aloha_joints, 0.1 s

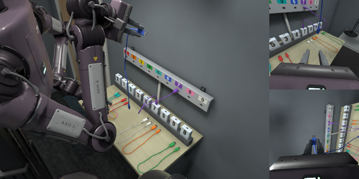R joints 37 -2 -38 136 3 -110 105, 451 14 546, 80 31 -51, -44 -27 -86, 15. L joints 33 57 -123 119 66 -20 -144, 330 121 121, 81 -39 -44, -43 -90 0, 32. Torso joints 945. Base. Camera 283 -579 796, 20 75 -63, 97 -25 0
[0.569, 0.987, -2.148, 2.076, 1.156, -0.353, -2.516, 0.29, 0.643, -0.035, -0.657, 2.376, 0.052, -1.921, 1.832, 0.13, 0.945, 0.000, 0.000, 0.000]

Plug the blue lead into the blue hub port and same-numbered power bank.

[0.587, 0.985, -2.134, 2.097, 1.128, -0.399, -2.522, 0.29, 0.642, -0.036, -0.656, 2.376, 0.052, -1.920, 1.830, 0.00, 0.945, 0.000, 0.000, 0.000]
